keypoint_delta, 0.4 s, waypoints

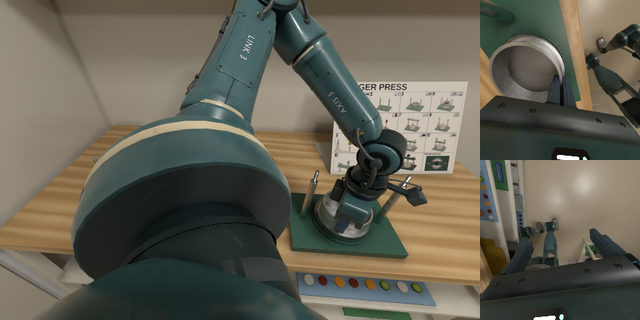R 350 220 -269, 0 100 0, 30 0 -95, 110. L 231 409 263, 0 100 -1, -56 -1 -83, 4. Base. Head 72 39. Camera 483, 0 64 77, 100 0 0

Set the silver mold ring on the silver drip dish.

R500499500 L500502505503500506497500498
